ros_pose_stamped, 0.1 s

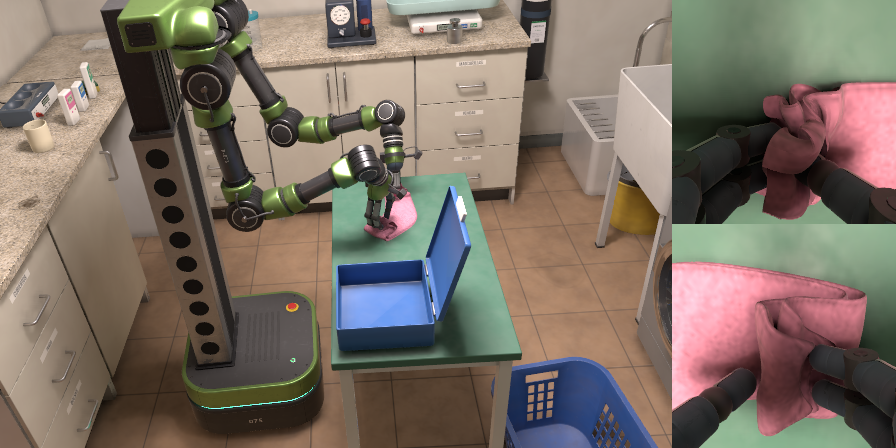R 479 -189 852, -1 0 -100, -62 -78 0, 31, tips 0 -25 145, 12 23 146, -12 23 147. L 541 -22 838, 1 -2 -100, -3 -100 2, 0, tips 0 8 144, 12 -9 146, -12 -8 146. Camera 342 -1689 1928, 0 81 -58, 99 -6 -8
right_pose: {position: {x: 0.4790, y: -0.1885, z: 0.8522}, orientation: {x: 0.944, y: -0.331, z: -0.002, w: 0.001}}
right_gripper: {position: 0.0313}
right_thumb: {thumb_x: 0.0000, thumb_y: -0.0251, thumb_z: 0.1453}
right_index: {index_x: 0.0115, index_y: 0.0233, index_z: 0.1464}
right_middle: {middle_x: -0.0115, middle_y: 0.0235, middle_z: 0.1465}
left_pose: {position: {x: 0.5414, y: -0.0216, z: 0.8381}, orientation: {x: 1.000, y: -0.014, z: 0.003, w: 0.012}}
left_gripper: {position: 0.0000}
left_thumb: {thumb_x: 0.0000, thumb_y: 0.0078, thumb_z: 0.1440}
left_index: {index_x: 0.0115, index_y: -0.0093, index_z: 0.1460}
left_middle: {middle_x: -0.0115, middle_y: -0.0079, middle_z: 0.1461}

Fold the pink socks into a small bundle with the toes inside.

right_pose: {position: {x: 0.4834, y: -0.1839, z: 0.8535}, orientation: {x: 0.945, y: -0.327, z: 0.002, w: -0.002}}
right_gripper: {position: 0.0305}
right_thumb: {thumb_x: 0.0000, thumb_y: -0.0249, thumb_z: 0.1454}
right_index: {index_x: 0.0115, index_y: 0.0229, index_z: 0.1467}
right_middle: {middle_x: -0.0115, middle_y: 0.0233, middle_z: 0.1466}
left_pose: {position: {x: 0.5405, y: -0.0214, z: 0.8342}, orientation: {x: 1.000, y: -0.014, z: 0.001, w: 0.011}}
left_thumb: {thumb_x: 0.0000, thumb_y: -0.0119, thumb_z: 0.1333}
left_index: {index_x: 0.0115, index_y: 0.0073, index_z: 0.1386}
left_middle: {middle_x: -0.0115, middle_y: 0.0087, middle_z: 0.1382}
